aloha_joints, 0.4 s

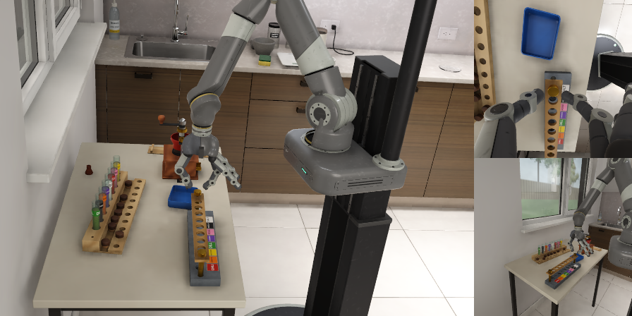R joints 59 31 38 135 -52 31 -158, 401 -154 139, 0 0 -100, -97 25 0, 32, tips 0 -29 176, 30 124 157, 0 26 178, -30 124 157. Torso joints 872. Base. Camera 887 1380 1059, -33 -83 -45, -94 33 9
[1.028, 0.539, 0.657, 2.350, -0.914, 0.539, -2.752, 0.21, 0.000, -0.029, 0.176, 0.030, 0.124, 0.157, 0.000, 0.026, 0.178, -0.030, 0.124, 0.157, 0.872, 0.000, 0.000, 0.000]

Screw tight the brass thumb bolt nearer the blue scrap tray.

[0.997, 0.565, 0.621, 2.348, -0.942, 0.513, -2.712, 0.21, 0.000, -0.030, 0.175, 0.030, 0.124, 0.157, 0.000, 0.026, 0.178, -0.030, 0.124, 0.157, 0.872, 0.000, 0.000, 0.000]
